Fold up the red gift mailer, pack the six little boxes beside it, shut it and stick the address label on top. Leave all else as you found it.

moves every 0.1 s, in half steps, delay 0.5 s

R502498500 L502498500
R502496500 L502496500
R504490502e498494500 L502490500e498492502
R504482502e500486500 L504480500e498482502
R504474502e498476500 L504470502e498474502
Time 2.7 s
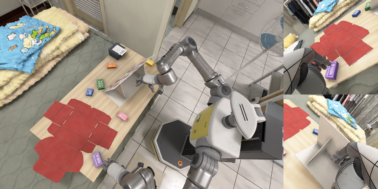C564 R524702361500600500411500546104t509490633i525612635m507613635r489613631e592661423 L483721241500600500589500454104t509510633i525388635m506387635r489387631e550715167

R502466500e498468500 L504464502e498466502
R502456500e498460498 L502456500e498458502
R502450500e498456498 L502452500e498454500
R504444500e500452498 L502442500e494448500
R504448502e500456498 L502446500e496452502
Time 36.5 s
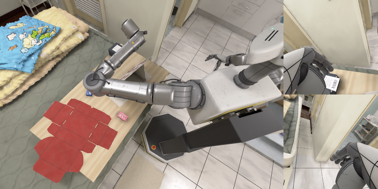C564 R673720435487599500460495591104t509490633i525611635m506613635r489613631e756628373 L499674437511599504515503401066t512490634i525408635m507408635r489408631e456639332

Le506436504
Le508440506
Le510444508
Le510448508
Le512448510
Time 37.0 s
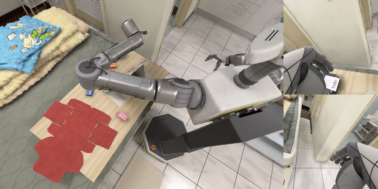C564 R673720435487599500460495591104t509490633i525611635m506613635r489613631e756628373 L499674437511599505515503401066t512490634i525408635m507408635r489408631e455618331

Le514448512
Le516450515
Le516450513
Le519450517
Le521450519
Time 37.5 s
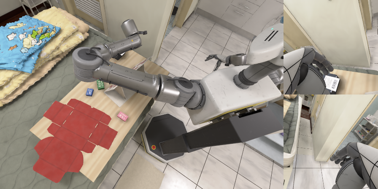C564 R673720436487599500460495591104t509490633i525611635m506613635r489613631e756628373 L499674437511599505515503401066t512490634i525408635m507408635r489408631e457603332

Le519454517
hold
hold
hold
L460516501500500498500e490520494
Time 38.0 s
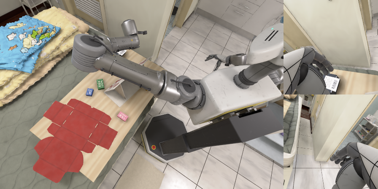C564 R673720435487599500460495591104t509490633i525611635m506613635r489613631e756628373 L499674437511599505515503401066t512490634i525408635m507408635r489408631e461590335

L422534505500498496500e482540485
L398544506
L398544506502498496500
L398540506502498496500
L402540507500496496500e496522512
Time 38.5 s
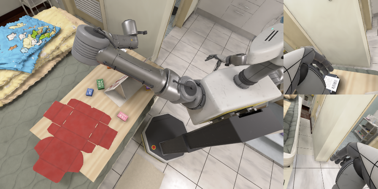C564 R673720435487599500460495591104t509490633i525611635m506613635r489613631e756628373 L499674437511599505515503401066t512490634i525408635m507408635r489408631e462588335

L404544507500496496500e495528520
L408550507e495534524
L422564505502498498500e495544528
L440580504502498498500e495558532
L464596501e495568532
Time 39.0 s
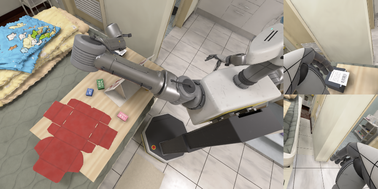C564 R673720435487599500460495591104t509490633i525611635m506613635r489613631e756628373 L474685440515599505516502401066t512490634i525408635m507408635r489408631e460595335

L484602499
L496606498
L500600498
L502564498
L502524498
